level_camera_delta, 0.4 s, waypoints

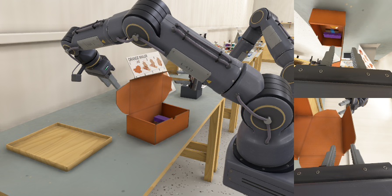R 149 238 1128, -94 -8 -33, 13 -99 -11, 36. L -126 230 925, 44 74 50, -75 0 66, 40. Base. Camera 462, 1 29 96, 100 -2 0

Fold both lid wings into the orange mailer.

R530488539519482489504 L499500500500499501500 B500500500
